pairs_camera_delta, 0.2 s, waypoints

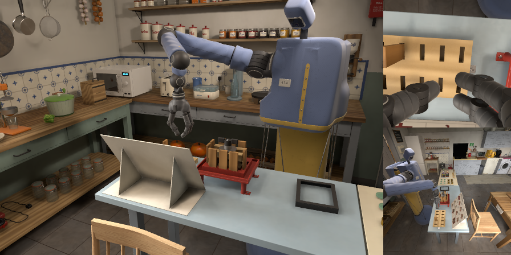R -55 25 1438, 4 95 32, 91 10 -41, 17, tips 0 -21 176, 15 19 178, -15 19 178. Base. Camera 1520, -3 -94 -33

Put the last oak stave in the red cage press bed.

position x=-46 y=+9 z=+41 rotation rx=+0.3 ry=-0.1 rz=+0.5 grip=-1 thumb thumb_x=+0 thumb_y=+0 thumb_z=+0 index index_x=+0 index_y=+0 index_z=+1 middle middle_x=+0 middle_y=+0 middle_z=+0 | base forward=+0 left=+0 turn_left=+0.0
